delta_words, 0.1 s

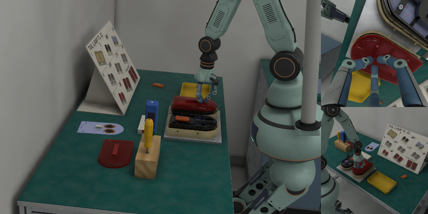R 234 780 1871, -1 100 0, -99 -1 10, 12, tips 0 -12 145, 13 8 146, -13 8 145. Base. Camera 871, 3 40 91, 100 -6 0

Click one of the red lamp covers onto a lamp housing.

R up 4 tipaway 0 close 12t500513493i478492488m521491487 B500500500
